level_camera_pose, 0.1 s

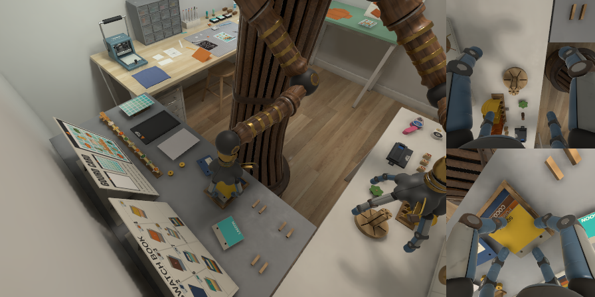R 31 809 447, 0 100 0, -70 0 -72, 84, tips 0 -52 179, 51 0 179, 0 52 179, -51 0 179. L 556 645 272, 0 100 0, -100 0 -1, 195, tips 0 110 179, 110 0 179, 0 -110 179, -110 0 179. Base. Camera 859, 2 78 62, 100 -3 0
R508702362500600500430500428084t500500500i500500500m500500500r500500500 L639661318500600500400500499195t500500500i500500500m500500500r500500500 B500500500

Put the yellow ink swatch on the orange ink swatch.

R506703361500600500430500428069t500504499i494500498m500494498r506500498
